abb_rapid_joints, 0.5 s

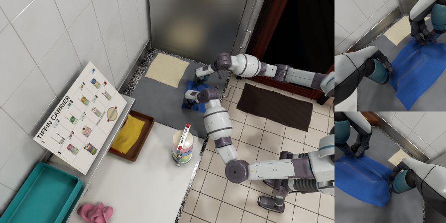R joints 67 33 -31 93 37 -77 18, 848 -224 34, 0 1 -100, 98 20 0, 0, tips 26 64 148, 30 79 153, 6 56 152. L joints 81 18 -56 87 29 -78 42, 849 -40 32, 0 0 -100, -98 19 0, 0, tips 24 -56 150, 29 -74 153, 6 -61 154. Torso joints 446. Base. Camera 629 892 1519, 20 -47 -86, -92 -39 0
T_ROB_R: MoveAbsJ [67.2,32.7,-31.1,92.7,37.2,-76.5,17.8], vmax, fine, tool0;
T_ROB_R: g_MoveTo 0.0;
T_ROB_R: Set_thumb [25.7,64.5,148.2];
T_ROB_R: Set_index [29.7,79.1,152.7];
T_ROB_R: Set_middle [5.8,56.1,152.3];
T_ROB_L: MoveAbsJ [80.9,17.8,-55.7,87.0,29.1,-78.4,41.6], vmax, fine, tool0;
T_ROB_L: g_MoveTo 0.0;
T_ROB_L: Set_thumb [24.3,-55.9,149.9];
T_ROB_L: Set_index [29.3,-73.8,152.8];
T_ROB_L: Set_middle [5.9,-60.9,153.9];
Set_torso [445.9];
Set_base [0.0,0.0,0.0];

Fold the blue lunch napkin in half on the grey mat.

T_ROB_R: MoveAbsJ [67.7,32.8,-31.0,93.0,37.5,-77.4,17.9], vmax, fine, tool0;
T_ROB_R: Set_thumb [24.5,72.0,143.9];
T_ROB_R: Set_index [29.9,73.6,151.3];
T_ROB_R: Set_middle [6.4,52.4,150.1];
T_ROB_L: MoveAbsJ [81.3,17.8,-55.4,87.3,29.4,-79.2,41.5], vmax, fine, tool0;
T_ROB_L: Set_thumb [23.6,-70.0,144.3];
T_ROB_L: Set_index [29.5,-65.0,150.1];
T_ROB_L: Set_middle [6.4,-52.9,150.4];
Set_base [0.0,0.1,0.0];
